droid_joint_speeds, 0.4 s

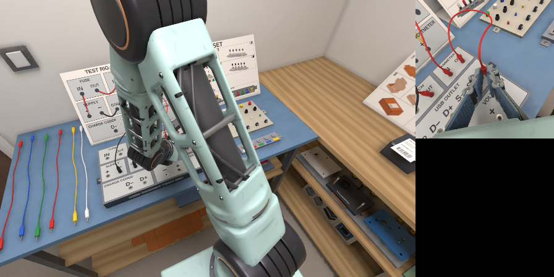R joints -15 31 6 137 -105 44 159, 482 -14 87, 54 -47 -70, -64 -77 3, 10. Torso joints 370. Base. Camera -9 103 684, 61 -27 -75, -41 -91 0

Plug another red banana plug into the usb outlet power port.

[0.01, 0.07, 0.00, 0.02, -0.16, 0.03, 0.17, 1.00, 0.000, 0.000, 0.000, 0.000]
